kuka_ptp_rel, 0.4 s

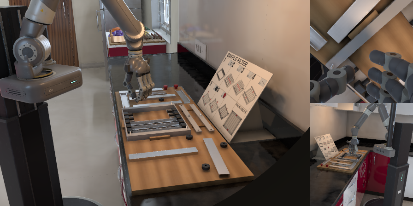R joints -34 20 11 128 -17 37 47, 353 287 114, 1 0 -100, 100 -9 1, 20, tips 0 -23 176, 30 21 178, 0 21 178, -30 21 178. Torso joints 815. Base. Camera 1110 -828 586, -48 80 -36, 86 50 -3

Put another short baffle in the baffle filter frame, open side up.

PTP_REL {A1 -6.21, A2 0.04, A3 8.42, A4 1.93, A5 -5.63, A6 -1.10, A7 -12.07}
